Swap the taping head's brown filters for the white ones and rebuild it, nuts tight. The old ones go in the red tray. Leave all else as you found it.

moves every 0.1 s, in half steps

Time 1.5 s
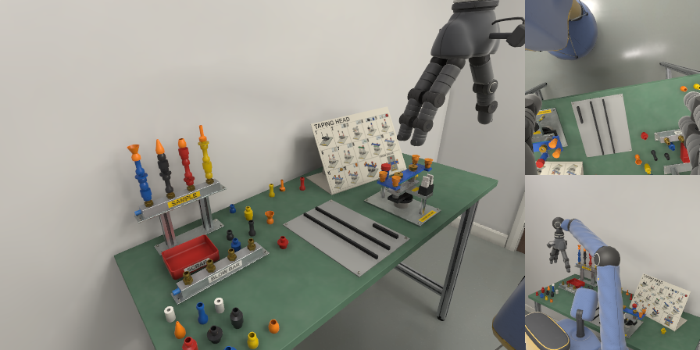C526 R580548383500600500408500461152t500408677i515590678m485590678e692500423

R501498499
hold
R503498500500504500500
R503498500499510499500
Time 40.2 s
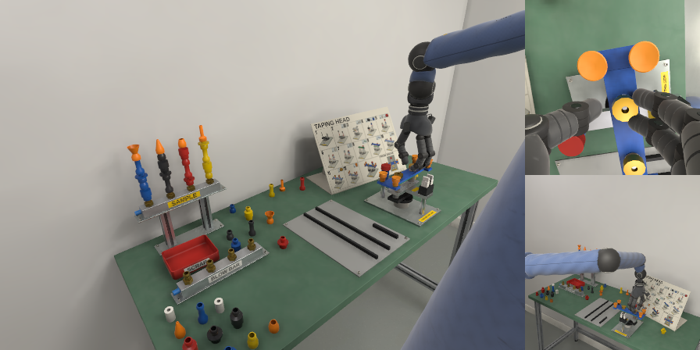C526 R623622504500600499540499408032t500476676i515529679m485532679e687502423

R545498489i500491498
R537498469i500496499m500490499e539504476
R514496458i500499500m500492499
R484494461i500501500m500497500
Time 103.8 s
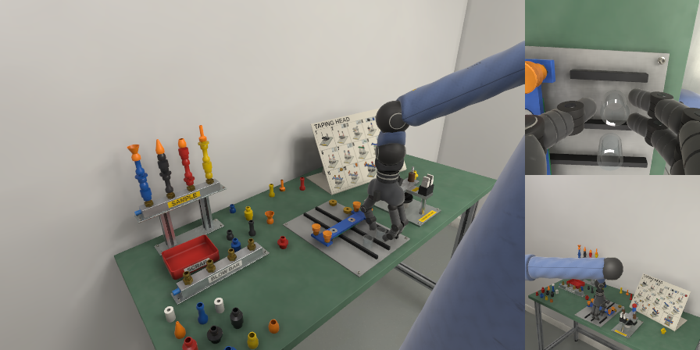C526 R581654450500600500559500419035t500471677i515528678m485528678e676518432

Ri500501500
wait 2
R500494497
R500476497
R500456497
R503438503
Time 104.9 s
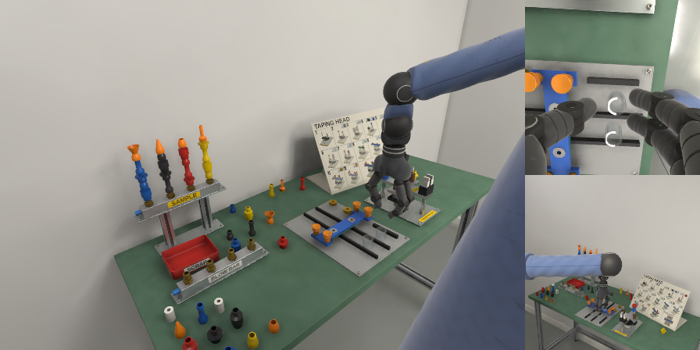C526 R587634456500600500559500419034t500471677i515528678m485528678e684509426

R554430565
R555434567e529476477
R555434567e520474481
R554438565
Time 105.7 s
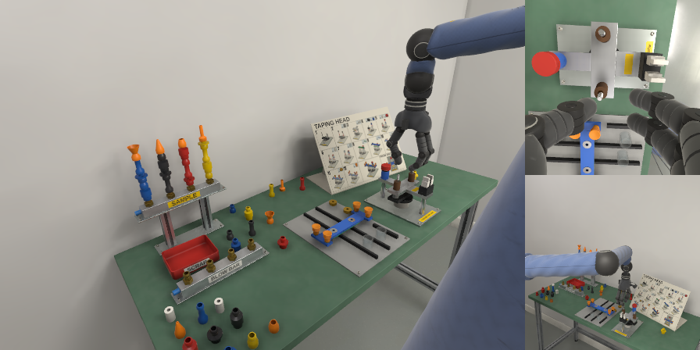C526 R612612487499600499559500419034t500471677i515528678m485528678e694502419

R558504569
R546520556
R534540539
R521560525
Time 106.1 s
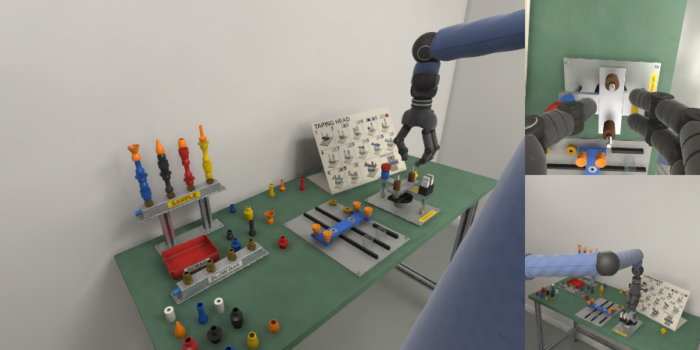C526 R622617500499600499559500419034t500471677i515528678m485528678e692504420

R512572511
R501564501e489524512
R497544497503498500500e492518509
R497520494
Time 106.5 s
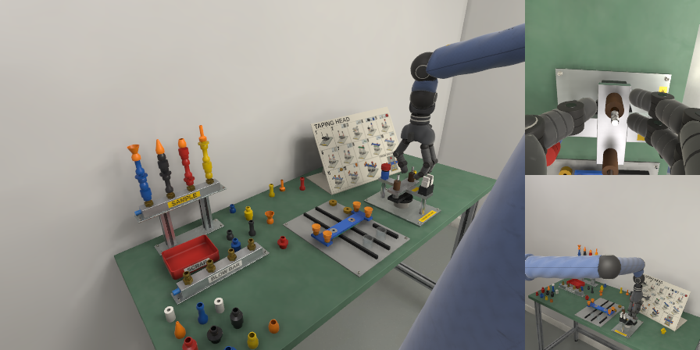C526 R624631502500600499559499419034t500471677i515528678m485528678e691509422

R498506496
hold
R500496497
hold
hold
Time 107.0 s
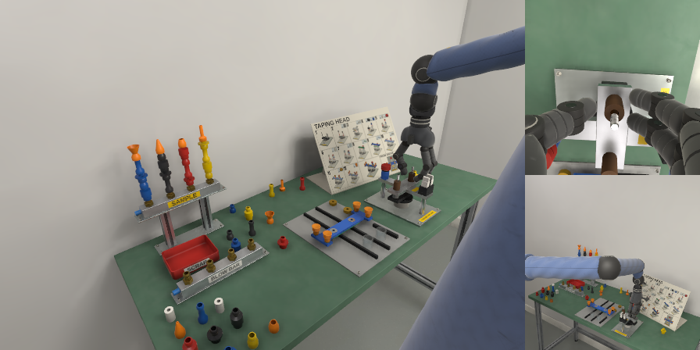C526 R624632501500600500559500420034t500471677i515528678m485528678e691509422

Rt500505500i500494500m500494500
hold
Rt500505500m500494500
Rt500505500i500494500m500494500
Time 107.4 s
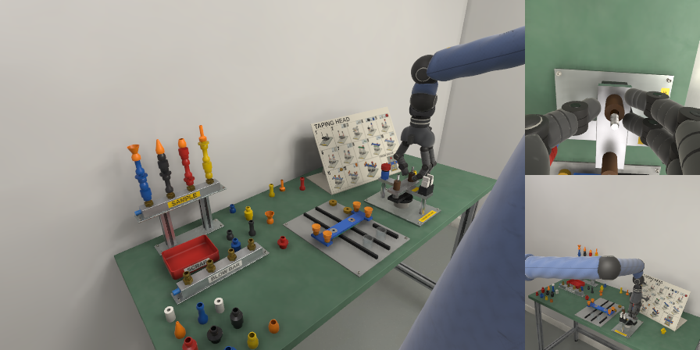C526 R624632501500600500559500420024t500476677i515522678m485522678e691509422

Rt500505500i500494500m500494500
Rt500505500i500494500m500494500
Rt500505500i500494500m500494500
Rt500505500i500494500m500494500
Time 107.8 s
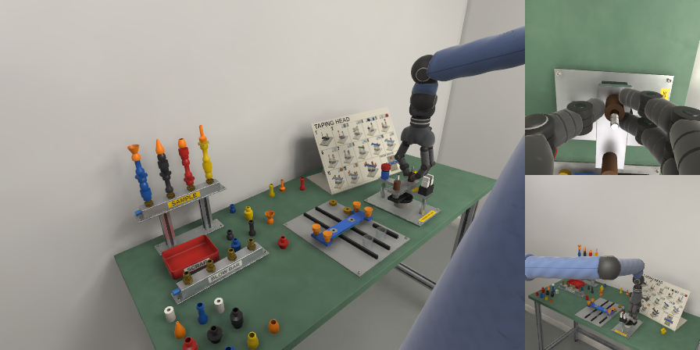C526 R624632501500600500559500420013t500481677i515516678m485517679e691509422

Rt500500499i500494500m500499499
Ri500494500
Rt500500499i500493499
Rt500505499i500498499m500495499
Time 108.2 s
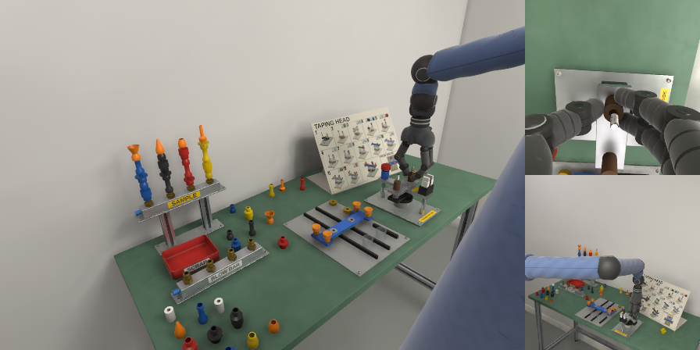C526 R624632501500600500559500420012t500479677i515511679m485517678e691509422

Rt500508498i500498498m500493498
Rt500509498i500498498
R498486496t500507498i500497498
R500466497i500496498
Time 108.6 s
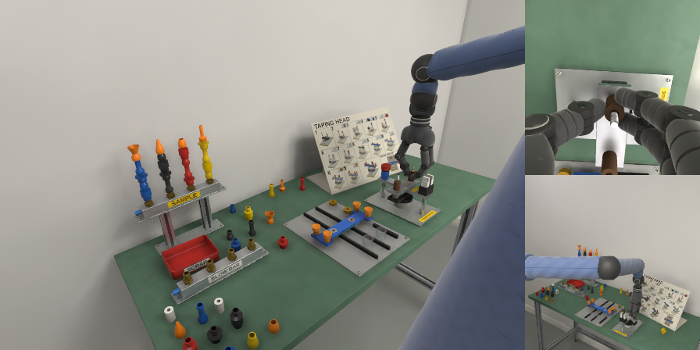C526 R624630501500600500559500420009t500482677i515512678m485516678e691509422

R499448499m500493498
R497442497
R498444496
R500442497e496480499
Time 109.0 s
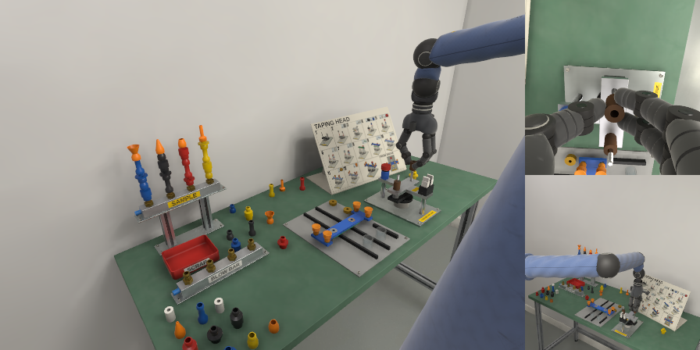C526 R624619501500600501559501420009t500482677i515511678m485516679e693505420

R491446495499504499500e492478500
R474452490500508500500e483480506
R451468482499512499500
R427482476500516500500
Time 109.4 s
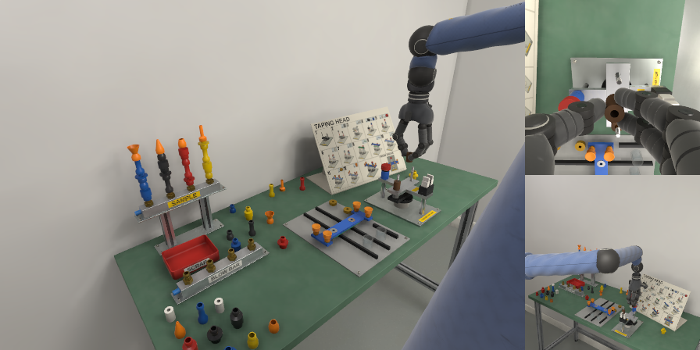C526 R617611499500600500554500416009t500482677i515511678m485516679e691501421

R408498470500518500500
R401506466500520500500t500507498
R398508467500522500500t500508497m500492497e443498532
R399508465500522500500t500509497i500495499m500491497e438494533
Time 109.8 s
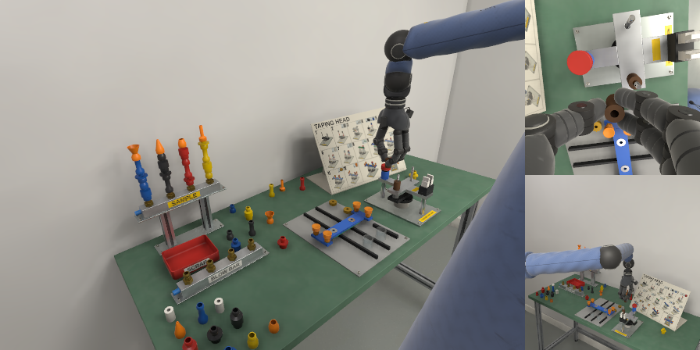C526 R596613493501600501540500408009t500482677i515511678m485516679e681500427

R398506464500520500500e432480530
R398510464499520501500i500495498e431484529
R398508467499520501500e431496529
R399510465500522500500e433508529
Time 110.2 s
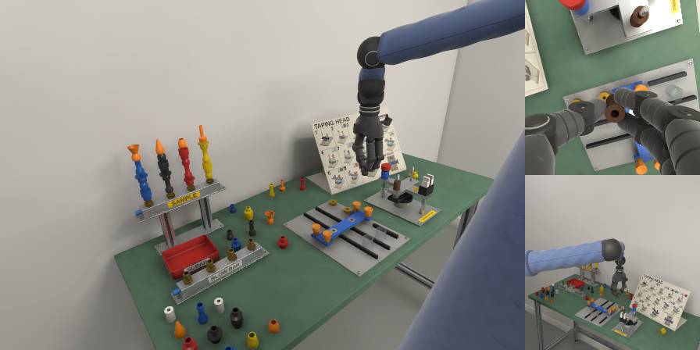C526 R574615486501600500526500403009t500482677i515511678m485516679e666497433

R399510465501522501500e431510529
R398510467500520503500e429512527
R398508467500520503500
R399510465500522500500
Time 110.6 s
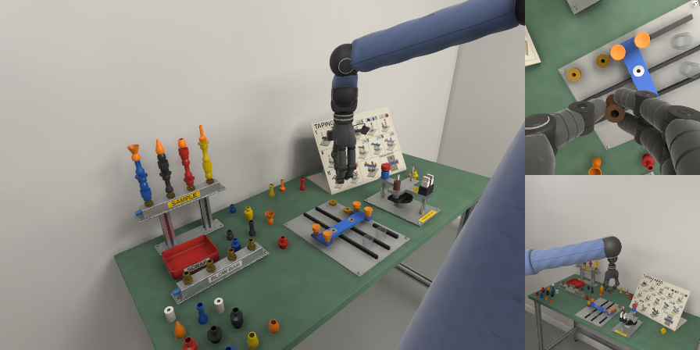C526 R553618479500600500510500401009t500482677i515511678m485516679e650498439

R398508467500522500500
R396508465500520500500e417516519
R396508465500520503500e414504514
R399510465501520501500e406488509
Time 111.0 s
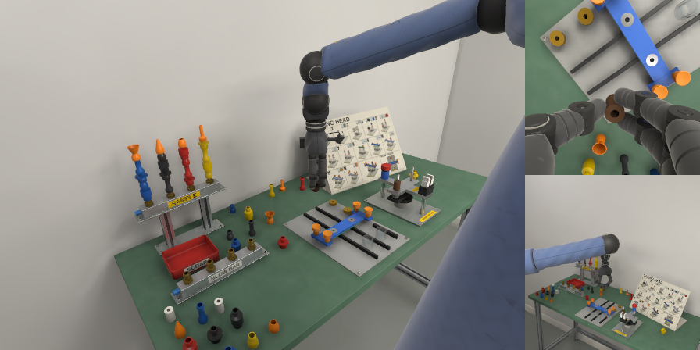C526 R531621473500600500494500400009t500482677i515511678m485516679e632500443

R399508465501520501500e403490506
R396508465500522500500e408506506
R399512465499522501500e411522506
R399510468500520503500
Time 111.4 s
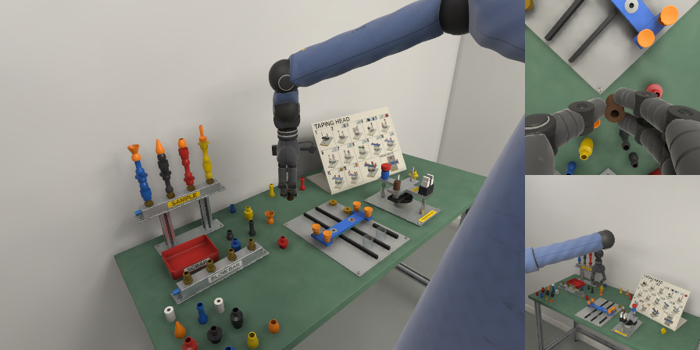C526 R512623467501600499480500402009t500482677i515511678m485516679e611499444

R398508467501520501500
R399510465500522500500
R398510464501522501500e405524492
R399510465501520501500
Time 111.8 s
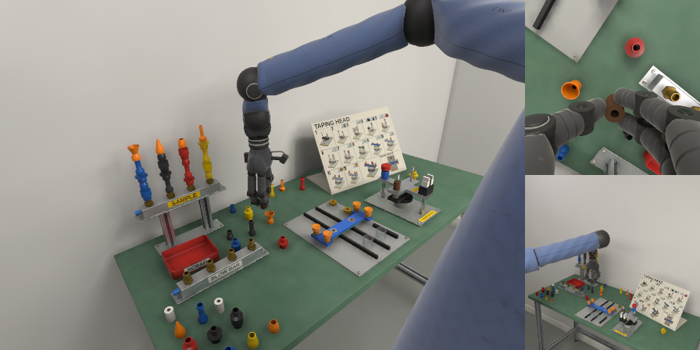C526 R487626459500600500463500407009t500482677i515511678m485516679e592504443

R398508467501520501500
R398510467500520500500t500507497i500497499m500492497e397514476
R399512465500520500500e394498468
R399512465501522501500e398508467
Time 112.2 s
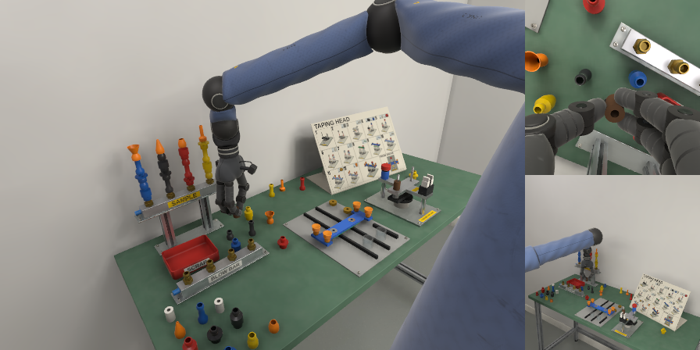C526 R465629453501600499450499414009t500482677i515511678m485516679e570506438

R399514465501522501500t500508497i500496499m500491497e401528466
R398518467501520501500i500496498
R404522469501520501500
R411522470501520501500
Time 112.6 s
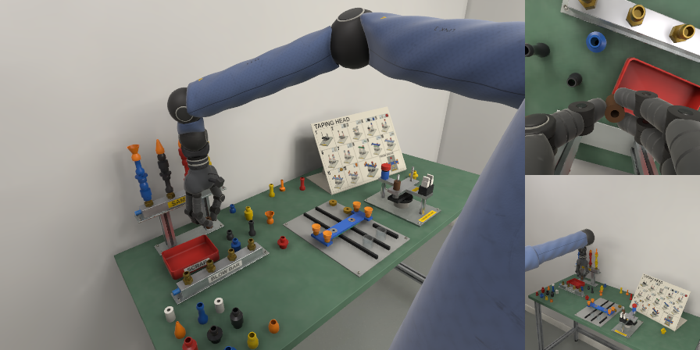C526 R444634446501600499437499423009t500482677i515511678m485516679e549512431

R425520472501516501500
R441514479501512501500t500507497i500497499m500492497
R464510486501508501500t500508497i500496499m500491497
R484502494t500506498i500498500m500493498
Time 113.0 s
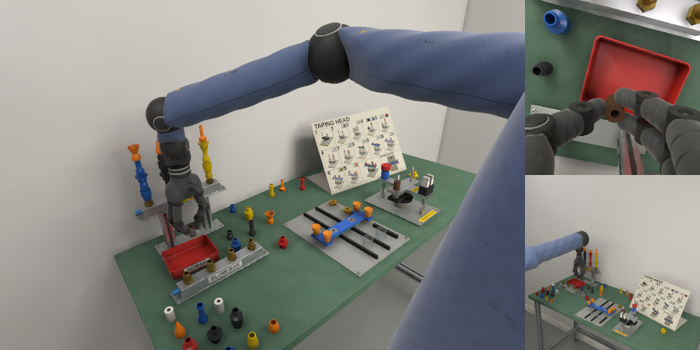C526 R433637443501600499431499428009t500482676i515511678m485516679e537518424

Ri500497499
R501496499501500501500m500492497
hold
hold
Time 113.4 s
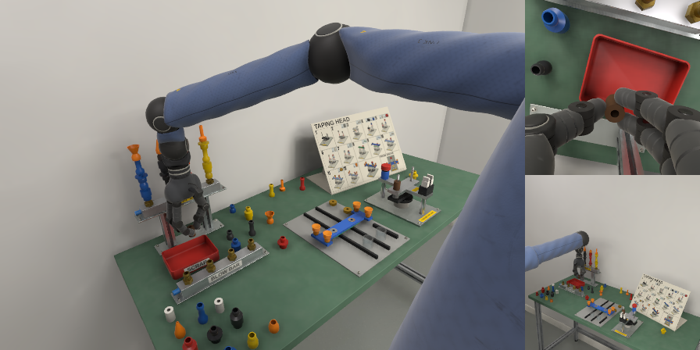C526 R433637443500600499431500428009t500482677i515511678m485516679e537518424

hold
hold
R503498497
hold
R501498499
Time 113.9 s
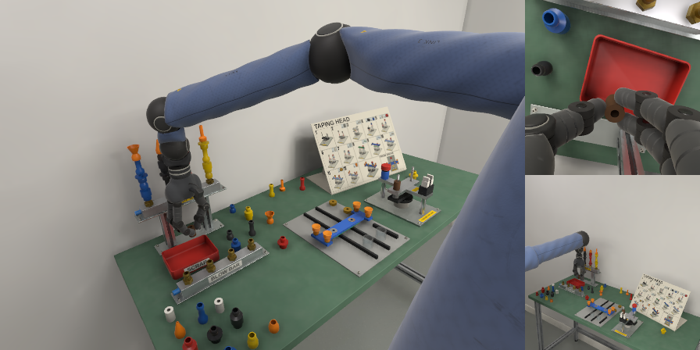C526 R434637443500600499431499428009t500482677i515511678m485516679e537518424

hold
hold
R497516492
R494536486e481524488
R491552483501500499500
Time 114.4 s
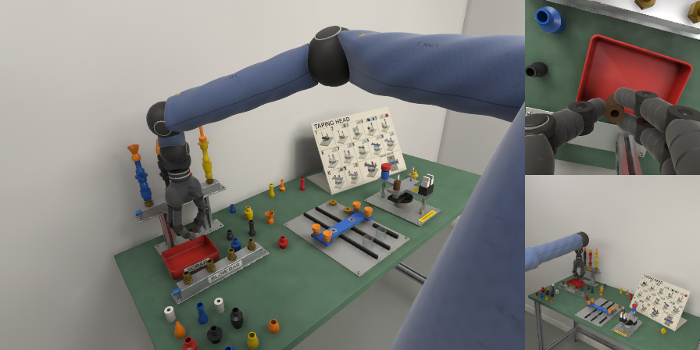C526 R433641442500600499431499428009t500482677i515511678m485516679e536520424

R491554483
R491546486
R495538490
R500526494
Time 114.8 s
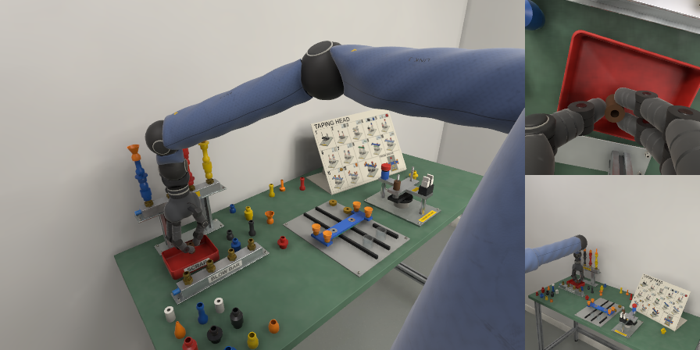C526 R431651439501600500431500428009t500482677i515511678m485516679e533527422

R501520496
hold
hold
Rt500507497
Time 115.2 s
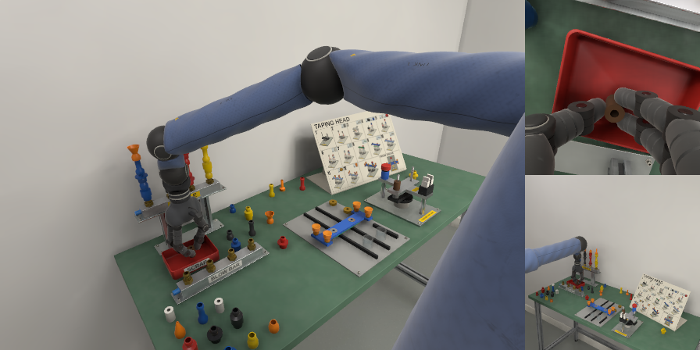C526 R431654439500600500431500428009t500482677i515511678m485516678e532529422

Ri500498499m500493498
Rt500505498m500495498
Rt500502500i500499500m500498500
Rt500499500i500501500m500501500
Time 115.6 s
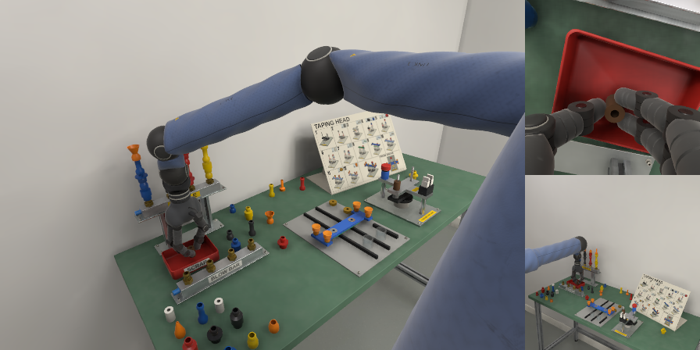C526 R431654439500600500431500428010t500482677i515511678m485516679e532529422

Rt500498500i500502500m500502500
Rt500497500i500504500m500503500
Rt500496500i500505500m500504500
Rt500492500i500513500m500508499
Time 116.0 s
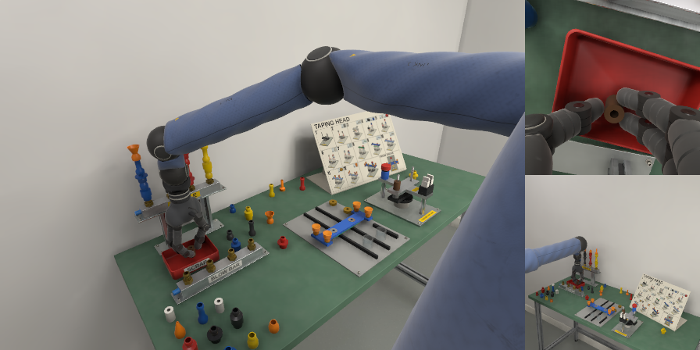C526 R431654439500600500431500428016t500478677i515515678m485519679e532529422

Rt500495500i500510500m500506499
hold
Rm500501500
Rt500501500
hold
R501494499
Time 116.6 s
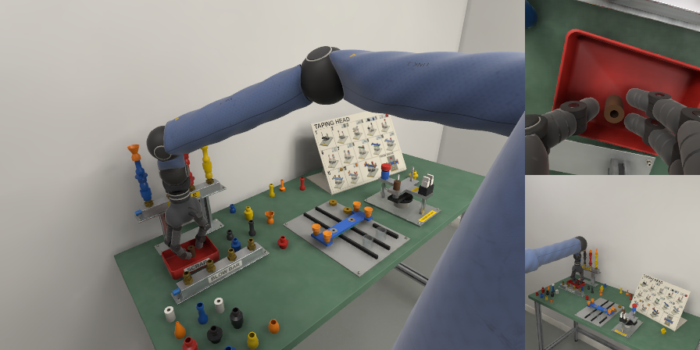C526 R431654439500600500431500428028t500474677i515525678m485525678e532529422

R501478499
R500460497500498500500
R499452489500490500500
R501456482500482500500
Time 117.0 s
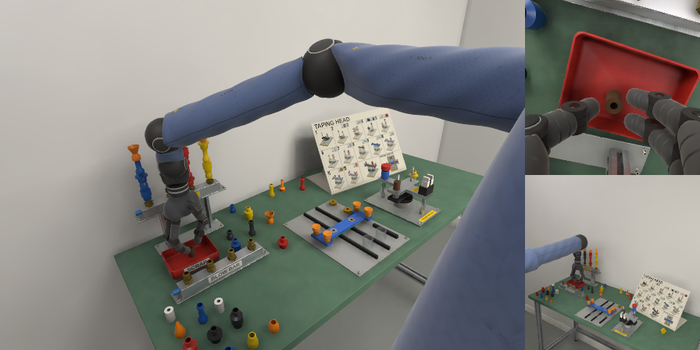C526 R431648439500600500433500426028t500474677i515525678m485525678e534524422

R499464475500472500500
R497472470500466500500
R497478465500464500500
R497478465500462500500
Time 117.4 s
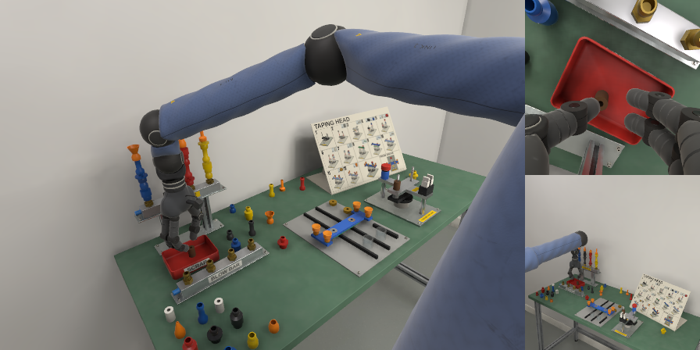C526 R431642433500600500452500412028t500474677i515525678m485525678e534518422

R497480462499462499500e491474489
R498484460499462499500e485476487
R498486460500462500500e487478488
R498488460500462500500
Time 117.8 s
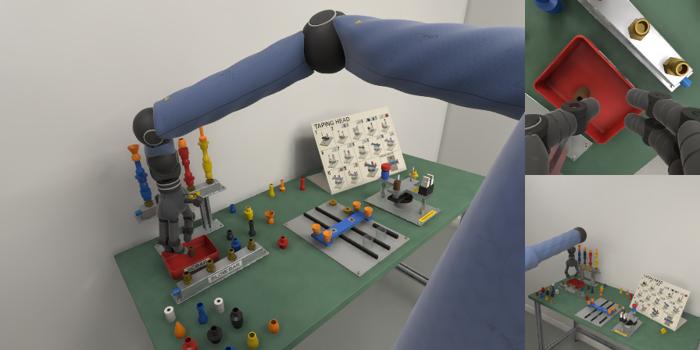C526 R430639425500600500478500402028t500474677i515525678m485525678e533511420

R498488460500462500500
R498490460500462500500
R498494460500462500500
R497496459500464500500
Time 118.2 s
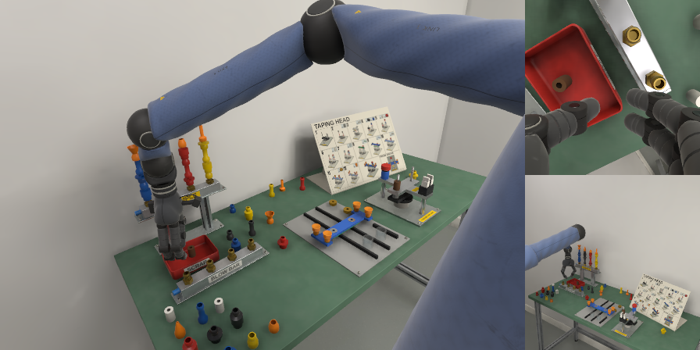C526 R430637417500600501507501400028t500474677i515525678m485525678e532507418

R497496459499464499500
R498496458499462499500
R498496460500462500500
R498496460500462500500e487484485
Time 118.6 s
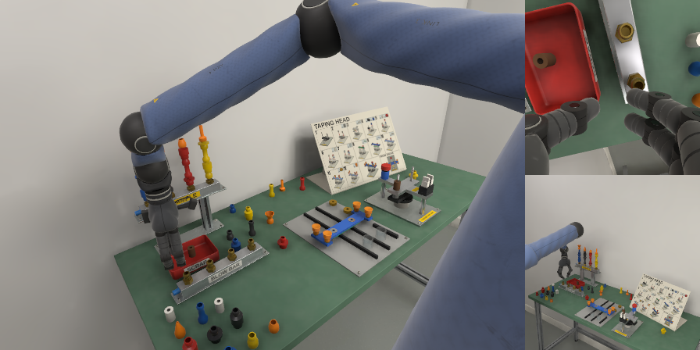C526 R429637409500600500534500406028t500474677i515525678m485525678e529503416

R498496460500462500500e485484484
R498498458500462500500e485484484
R500498459500464500500e485486484
R497496459500464500500
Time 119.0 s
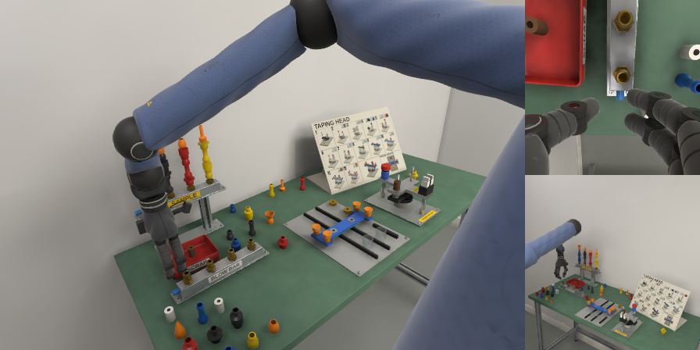C526 R429637402500600501556500417028t500474677i515525678m485525678e526498412

R497498459500462500500
R498498460499462499500
R500498459497462500500e494508497
R498498460499462501500e497516503
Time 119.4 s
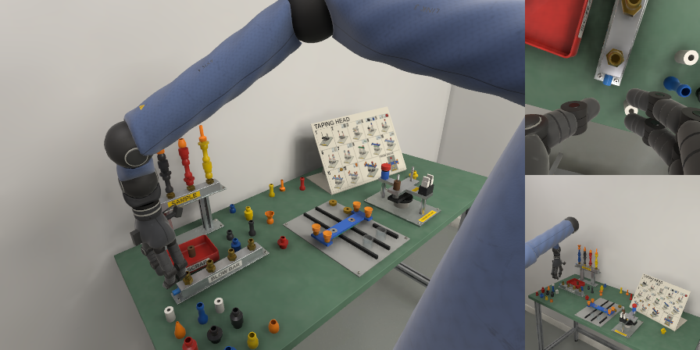C526 R428637392500600500579500439028t500474677i515525678m485525678e524496409

R500502462500462500500e490508493
R498506460500462500500e482506487
R498512460500462500500e489524498
R498518466500464500500e490532502
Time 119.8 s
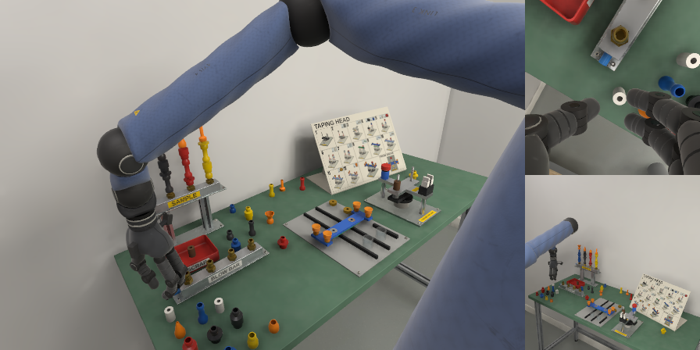C526 R428638384500600500593500464028t500474677i515525678m485525678e522498408

R500528479500474500500
R499530489500486500500
R501520493500494500500
hold
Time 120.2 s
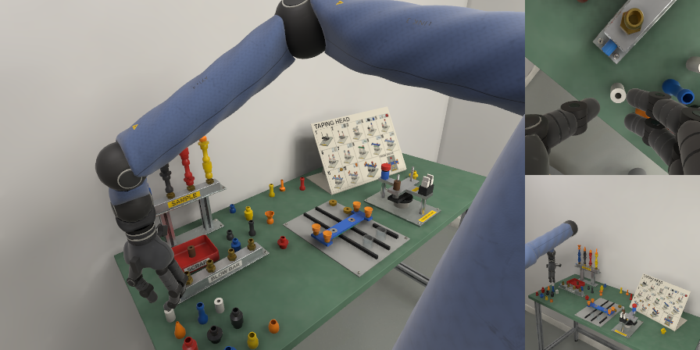C526 R427644381500600500597500476028t500474677i515525678m485525678e520503408

hold
hold
R501496499500484500500e505514507
R503498500500468500500e506520511
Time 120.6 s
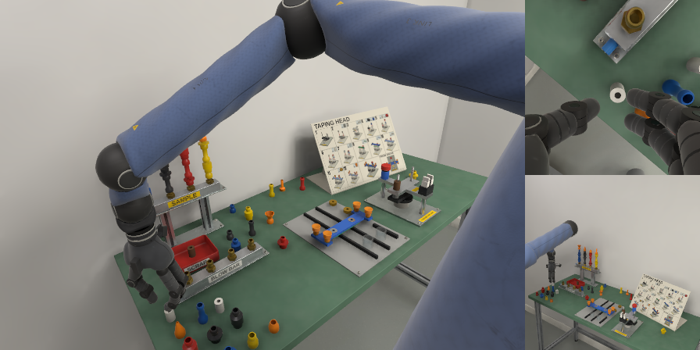C526 R427644381500600500598500481028t500474677i515525678m485525678e520503408

R504498501500464500500
R503496500500464500500
R503496497500462500500
R504496498500462500500e503504503
